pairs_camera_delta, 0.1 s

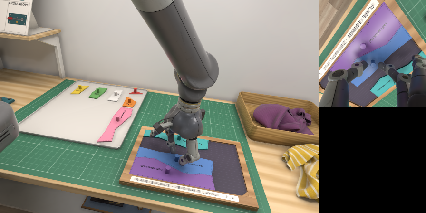R 57 148 618, -10 84 54, -50 -51 70, 29, tips 0 -27 175, 30 111 168, 0 25 178, -30 110 169. Camera 485, 8 -86 -50

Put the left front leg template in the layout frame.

position x=+0 y=-16 z=-8 rotation rx=+0.0 ry=+0.0 rz=+0.1 grip=+1 thumb thumb_x=+0 thumb_y=+0 thumb_z=+0 index index_x=+0 index_y=+11 index_z=-8 middle middle_x=+0 middle_y=+0 middle_z=+0 ring ring_x=+0 ring_y=+14 ring_z=-10
